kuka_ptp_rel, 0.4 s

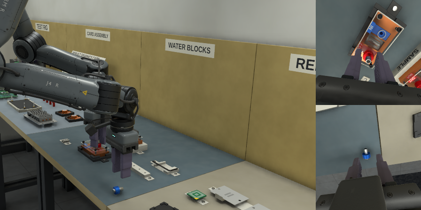R joints -33 1 14 110 -36 -76 24, 214 -295 73, 0 0 -100, -1 -100 0, 34. L joints 18 8 -60 77 -63 -68 50, 289 -17 55, 0 -1 -100, 94 34 0, 30. Torso joints 645. Base. Camera -278 -1084 505, 59 76 -25, 79 -61 3

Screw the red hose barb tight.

L: PTP_REL {A1 -8.73, A2 -1.76, A3 9.72, A4 2.87, A5 12.10, A6 -7.40, A7 19.34}
L: GRIP(0.0)
